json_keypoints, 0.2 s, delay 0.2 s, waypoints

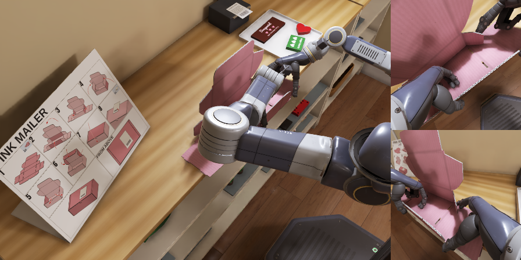R 467 -152 828, -16 66 -73, 97 26 2, 96, tips 15 -12 123, 23 107 124, 6 106 125, -10 40 67, -22 39 60. L 439 16 823, -37 -4 -93, -92 15 36, 38, tips 14 -17 124, 23 -70 124, 6 -70 124, -10 -41 64, -21 -39 59. Base. Camera 82 767 1816, 38 -48 -79, -77 -63 1
{"right": {"points": [485.9, -231.7, 915.7, 410.7, -167.0, 826.6, 522.7, -137.0, 829.4], "thumb": [14.7, -12.2, 122.8], "index": [23.2, 107.5, 123.6], "middle": [6.2, 106.1, 125.3], "ring": [-9.7, 39.9, 66.5], "little": [-21.7, 38.9, 59.9]}, "left": {"points": [483.4, 21.3, 935.0, 413.0, 20.5, 833.7, 466.0, 11.8, 813.2], "thumb": [14.4, -17.2, 124.2], "index": [23.2, -70.0, 124.4], "middle": [6.0, -69.6, 123.9], "ring": [-9.5, -40.8, 64.4], "little": [-21.3, -39.1, 58.5]}, "base": [0.0, 0.0, 0.000]}

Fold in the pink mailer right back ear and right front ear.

{"right": {"points": [461.9, -232.1, 896.0, 402.2, -139.5, 821.4, 516.8, -131.0, 829.2], "thumb": [14.7, -7.8, 124.1], "index": [24.2, 104.8, 124.8], "middle": [6.2, 104.2, 125.3], "ring": [-9.9, 40.3, 65.8], "little": [-20.6, 38.8, 60.8]}, "left": {"points": [480.3, 22.0, 925.1, 407.1, 22.4, 825.6, 461.0, 13.7, 803.3], "thumb": [14.4, -18.6, 124.2], "index": [23.4, -73.0, 125.5], "middle": [6.3, -71.5, 124.5], "little": [-20.6, -38.9, 57.6]}, "base": [0.0, -0.1, 0.000]}
